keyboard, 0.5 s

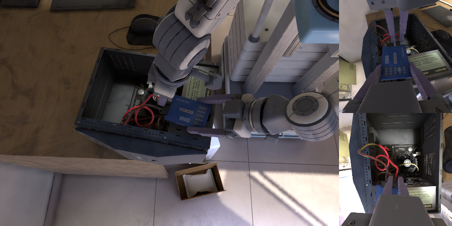R -42 519 228, -18 98 6, 33 0 94, 13. L 41 531 186, -72 65 25, 33 0 94, 69. Camera 728, -5 94 34, 100 5 0

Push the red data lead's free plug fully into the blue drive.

R> d3 s1 x13 L> x10
